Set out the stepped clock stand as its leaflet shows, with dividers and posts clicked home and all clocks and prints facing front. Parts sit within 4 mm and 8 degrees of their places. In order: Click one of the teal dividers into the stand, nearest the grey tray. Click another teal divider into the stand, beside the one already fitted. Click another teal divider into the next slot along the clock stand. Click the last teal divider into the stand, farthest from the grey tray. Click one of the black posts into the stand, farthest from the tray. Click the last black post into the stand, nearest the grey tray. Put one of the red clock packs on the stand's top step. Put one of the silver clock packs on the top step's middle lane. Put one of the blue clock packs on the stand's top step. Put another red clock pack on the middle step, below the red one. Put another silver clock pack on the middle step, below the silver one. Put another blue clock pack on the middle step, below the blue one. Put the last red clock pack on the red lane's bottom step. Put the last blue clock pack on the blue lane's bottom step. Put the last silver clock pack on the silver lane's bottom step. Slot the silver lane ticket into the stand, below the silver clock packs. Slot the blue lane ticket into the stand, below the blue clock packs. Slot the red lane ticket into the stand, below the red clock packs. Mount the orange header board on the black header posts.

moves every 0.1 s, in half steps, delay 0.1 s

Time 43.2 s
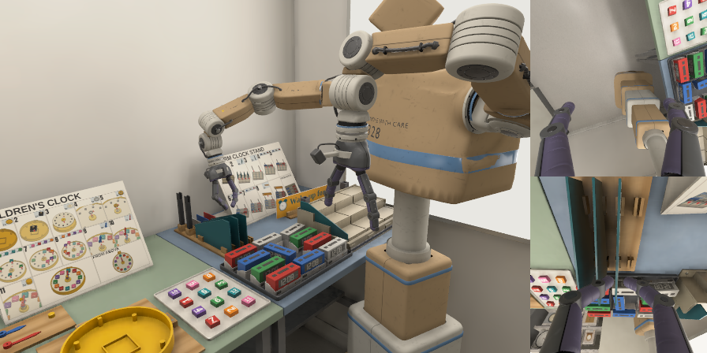C517 R462624575524594475573499569014t500485646i500515647e497533596 L540577435500600500456500590126t500575646i500426647e583499404

hold
R506506494
R507516491498498501500
R506520494
R505518496
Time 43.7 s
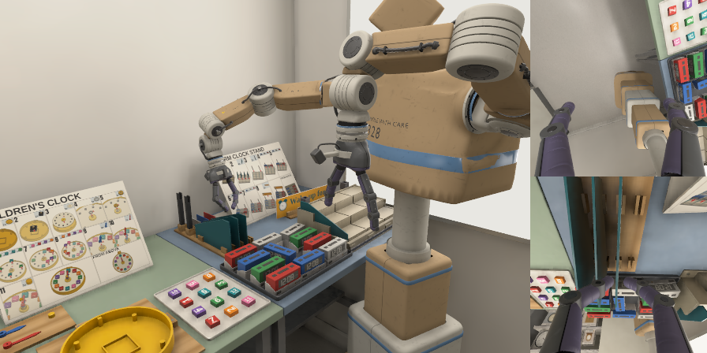C517 R463626574525594475572499569014t500485646i500515647e497534595 L540577435500600500456500590126t500575646i500426647e583499404

R506516498
R506514498
R506514498
R504512499
